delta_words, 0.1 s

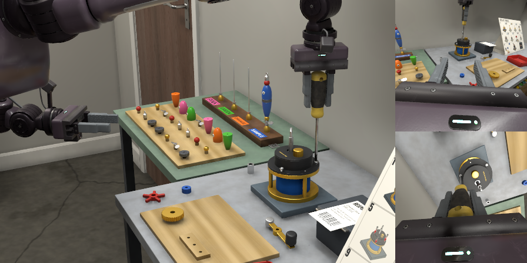R 239 458 1333, 0 100 0, -100 0 -8, 33. L -227 533 1443, 98 -1 -20, -20 0 -98, 49. Base. Camera 693, -1 36 93, 100 4 0

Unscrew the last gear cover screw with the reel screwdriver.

R right 1 away 1 cw 29 close 33 L right 0 tipaway 0 B500500500
